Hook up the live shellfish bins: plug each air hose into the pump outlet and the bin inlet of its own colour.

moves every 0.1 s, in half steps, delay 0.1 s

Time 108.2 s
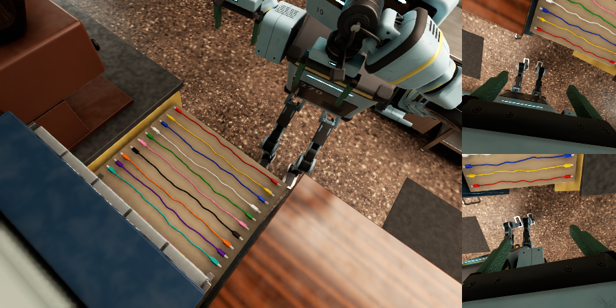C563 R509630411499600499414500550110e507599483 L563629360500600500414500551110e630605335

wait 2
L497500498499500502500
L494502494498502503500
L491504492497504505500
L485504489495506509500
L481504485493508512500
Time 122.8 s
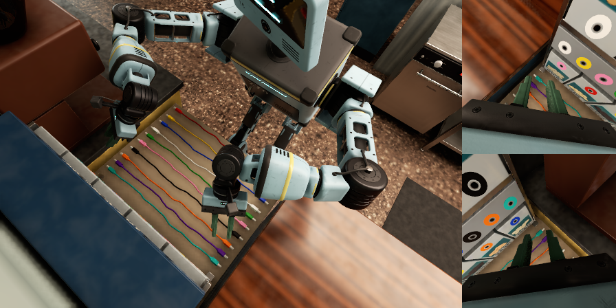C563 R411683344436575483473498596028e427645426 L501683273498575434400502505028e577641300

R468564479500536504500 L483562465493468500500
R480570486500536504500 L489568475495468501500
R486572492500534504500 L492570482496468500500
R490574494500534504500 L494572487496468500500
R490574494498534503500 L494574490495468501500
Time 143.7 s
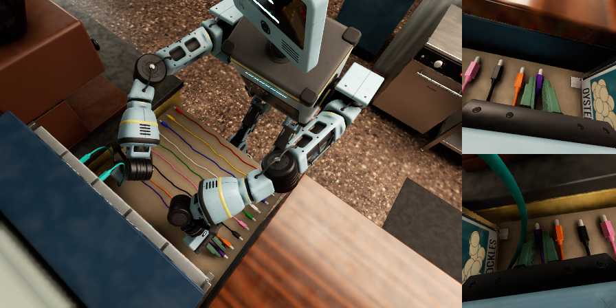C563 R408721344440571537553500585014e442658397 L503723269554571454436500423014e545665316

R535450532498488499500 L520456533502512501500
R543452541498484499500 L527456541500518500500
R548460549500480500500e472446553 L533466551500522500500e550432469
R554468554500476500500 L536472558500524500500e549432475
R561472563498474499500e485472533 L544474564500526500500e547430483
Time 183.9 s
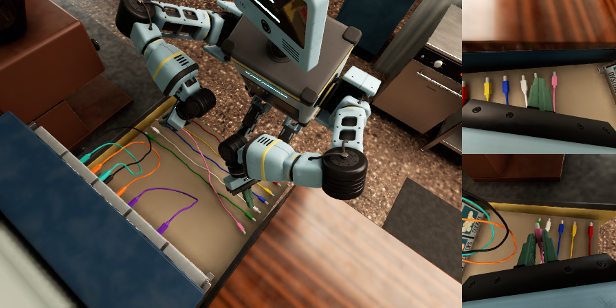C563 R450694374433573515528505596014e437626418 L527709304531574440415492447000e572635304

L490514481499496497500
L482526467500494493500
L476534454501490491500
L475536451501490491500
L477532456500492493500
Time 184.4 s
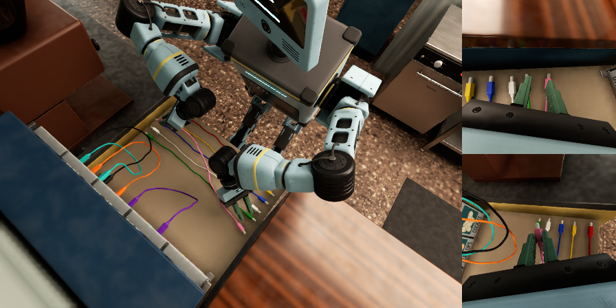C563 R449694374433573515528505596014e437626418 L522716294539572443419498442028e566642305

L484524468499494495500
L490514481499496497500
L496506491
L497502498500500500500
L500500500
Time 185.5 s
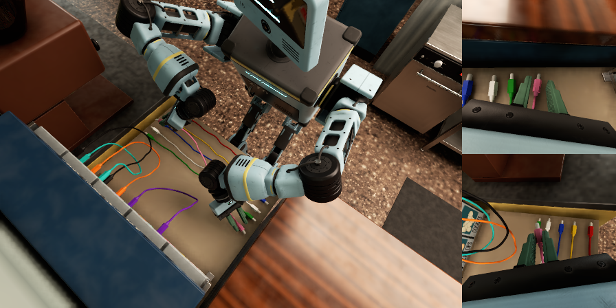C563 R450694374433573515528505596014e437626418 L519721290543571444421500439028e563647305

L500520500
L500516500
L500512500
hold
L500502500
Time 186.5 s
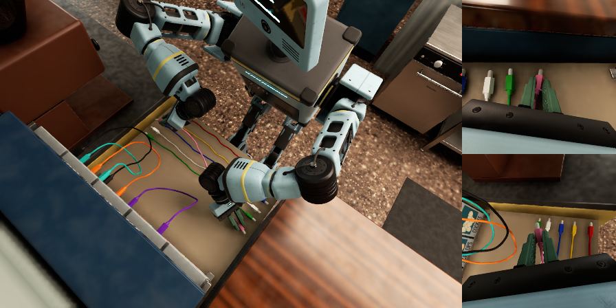C563 R450694374433573515528505596014e437626418 L519725290543571444421500439014e562649305

hold
R509490492500496500500 L502490501500502500500
R520478481498490499500 L502476504499504502500
R533458466496480500500 L508458514500512504500
R545442454494472499500 L517446523501520505500
R548432449494468499500 L529444533500528507500
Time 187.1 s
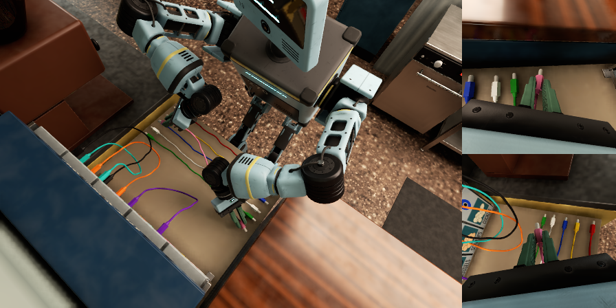C563 R456686368432573504515508599014e441622416 L521717292536572440416498446014e567642304

R545430450494466499500 L542450540501532510500
R544430447494466499500 L547458546501534510500e569446492
R545432445493466500500e530466496 L545462549501534510500
R547438435493466500500 L535458543501534510500
R547446426494466499500 L521452528501534510500
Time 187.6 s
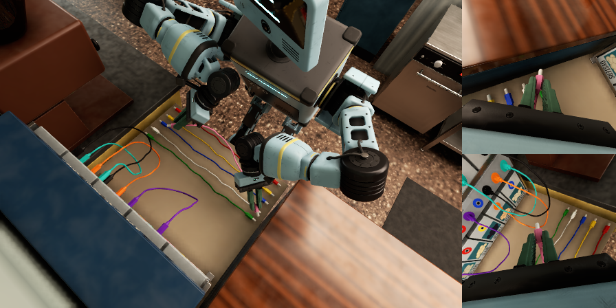C563 R469667353435573479484513598014e448614415 L532705304508574433404489475014e585629302

R546456416494466499500 L493458492501534510500
R546462409493466500500 L468470456501534510500e564510489
R544472400492466498500 L454480439499534509500e562532480
R541480397492466498500 L451486437500534512500
R535488395493468500500 L450490439500534512500
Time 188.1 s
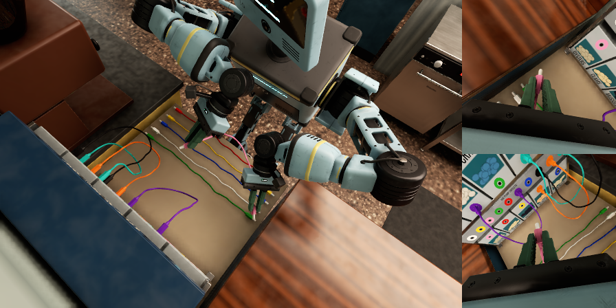C563 R481658328446572457454518587014e455614405 L525697294480573435402480507014e602632299

R530494395493468500500 L449490441500534512500
R523506393492466498500 L449494441501534510500
R511518393492468498500 L446496441501534510500
R495538400492470498500e502542469 L443496446499532509500e512516495
R482554411493470500500 L440498452498532511500e499510497
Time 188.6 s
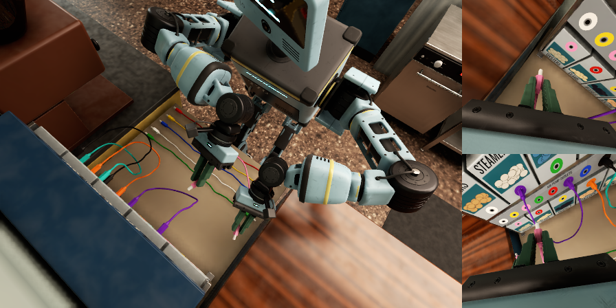C563 R486661300462570439431522569014e460623394 L511694279455570445411471536014e610637297

R473566420493476500500 L432502458500532512500
R474572425496484500500 L428506465501530510500
R472568436498492499500 L436510467500526507500
R469560450 L451514469501518505500
R475544467 L468516479501510503500
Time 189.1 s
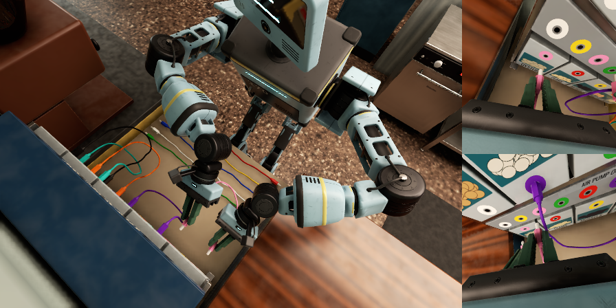C563 R479677281470568433423524559014e460637387 L494696269438566458425465556014e604641296

R483526481 L481514489501506503500
R492510493 L493508496
R497504498
L500500500
hold
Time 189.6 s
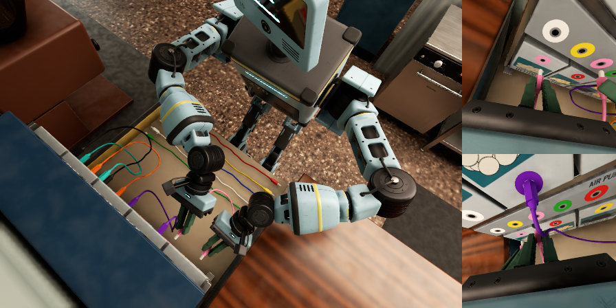C563 R477681278470568433423524559014e461640385 L492697267436565460427464558014e602643295

hold
hold
hold
hold
hold
hold
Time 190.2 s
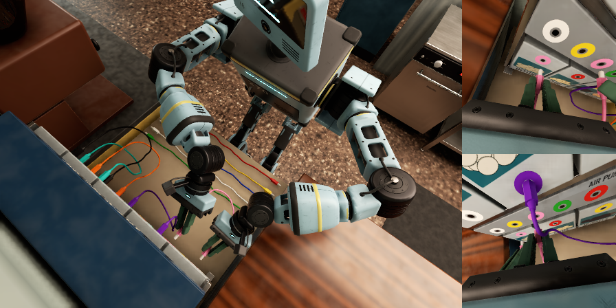C563 R477681278470568433423524559014e461640385 L492697267436565460427464558014e602643295

R495498497 L493500492498500499500
R491498492 L487498486
R491500488 L486498485
R489500487 L489500487
R491500488 L493500489
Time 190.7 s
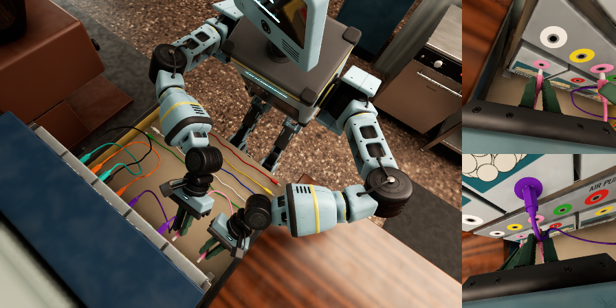C563 R475681277470568433423524559014e462641385 L489697264436565459427464558014e599643296

R490500490 L491500488
R487502486 L488500484499500502500
R480502482499500502500 L486502480
R475506479496502502500 L484504475497498501500
R470508476496504502500 L481506468e480500502
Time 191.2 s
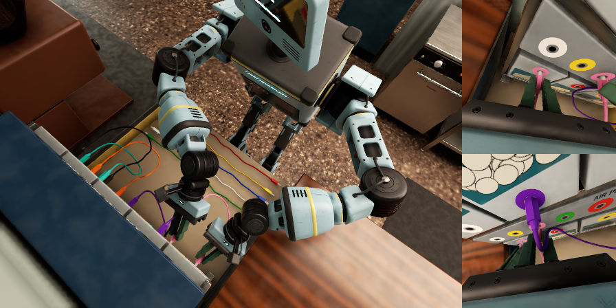C563 R473680274470568433422524558014e464643383 L487697262436565460427464558014e596644296

R467508474 L483506469
R463510472 L481506466496498502500
R465510473 L480506463
R461510471495504504500 L478508462
L479506465
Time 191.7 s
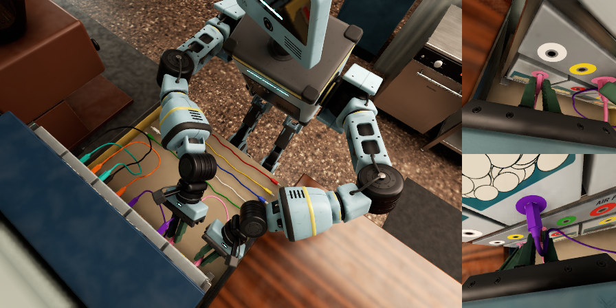C563 R472680273471568433422524559014e465644382 L486697260436565459427465559014e594644296

R462510474495504504500 L483506469
R475506483496502502500 L490504481
R491502492497502501500 L497500494499498502500
R497500498497500501500 L502500501
R500500500 L502498504
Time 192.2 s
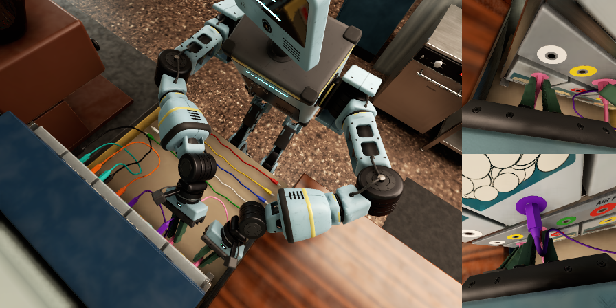C563 R472680273471568433422524558014e463643383 L486697260436565459427465558013e596643295

R500500500 L501498505500500500500
R500498500500500500500
hold
hold
R502500501500500500514 L503498506500500500515
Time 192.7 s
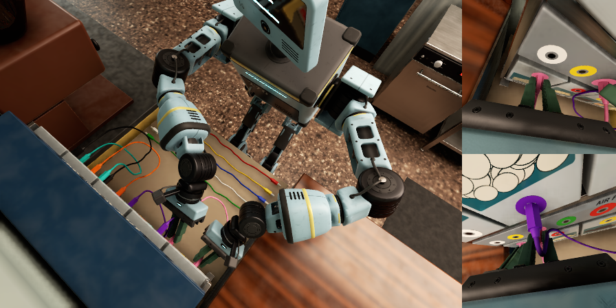C563 R472680273471568433422524558014e464643383 L486697260436565459427465558013e596643296

hold
hold
hold
R499500502
R507490508 L505494503
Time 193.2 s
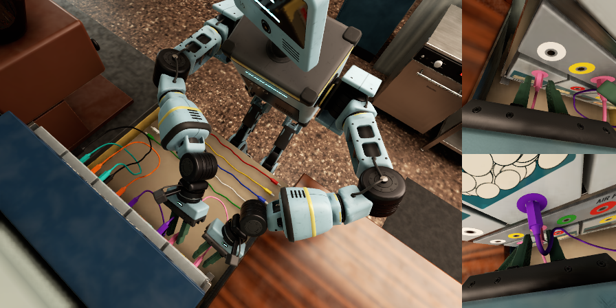C563 R473680273471568433422524558028e464643383 L487697261436565459427464558028e596643296

R516474516 L511486509
R530454531 L521476516500498500500
R542438547 L530468524501496498500
R551424555500502500500 L538468531501490498500
R550422561502504501500 L542474536500482496500e526472508
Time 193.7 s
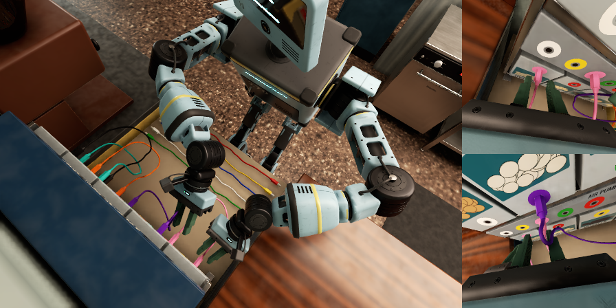C563 R480670281471568433423524559028e461633388 L492691265437565458425465556028e603639296

R543430569503510502500 L543484538501476494500e514474508
R528440579504518500500 L543490541501472494500e509476508
R504464593505524499500 L544496544500472493500e500480507
R482484603506530501500 L543496546501470491500e493478508
R466500607509534501500 L542498547501470491500e486478508
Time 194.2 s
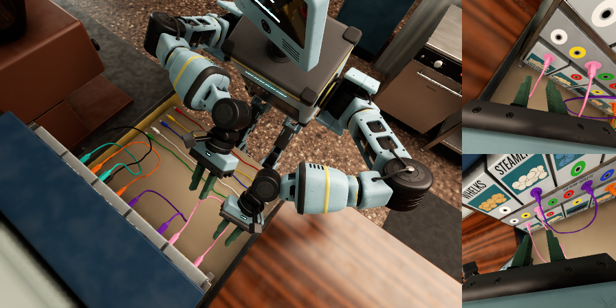C563 R487656303461569439432523570028e459619397 L504688276452569445412469537028e605633298

R458510605509534501500 L542498547501470491500e482474511
R455514606507534500500e472476549 L542500547501468491500e475472511
R457514607509536501500 L543500550502468492500e472482509
R456512608509536501500 L542498552502468492500e473496503
R457516607509536501500 L542500552501468491500e469500501
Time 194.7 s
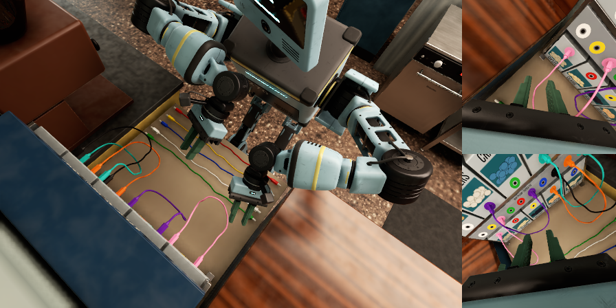C563 R476658331444572458457518589028e452613410 L515688289475572436404475510028e599628300

R455518606509536501500 L540502551501470491500
R454520603509536501500 L541504549501470491500
R455536599509536501500 L542512547501468491500
R455554590509536501500 L540520544501468491500e458486513
R455572573507534500500 L534534538502470492500e456492512
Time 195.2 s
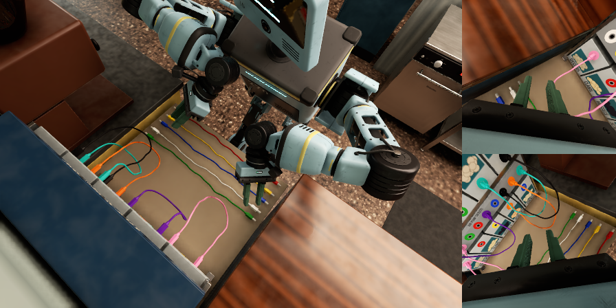C563 R464664358434573482488513598028e443614421 L527690303500574433403483481028e589626303

R457584558506534501500 L530544531502470492500e455508506
R460590549508534502500 L525552521502470492500
R462594545509534501500e478540490 L518556513501470491500
R463594544507532500500e480542491 L514560508501472491500
R463594544506532501500 L509560505502472492500e453532505
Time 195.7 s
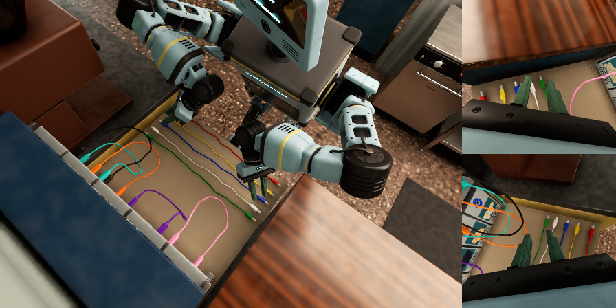C563 R453688373432573508519507598028e437624420 L534703309524574437411491455028e577632303

R463592544506532501500 L503560499501470494500e458528506
R460592542506532501500 L496556491500470493500
R453590529506532501500 L488548477501472491500
R449582512504532500500 L478536466501472494500
R445556487504528500500 L474520464501474494500
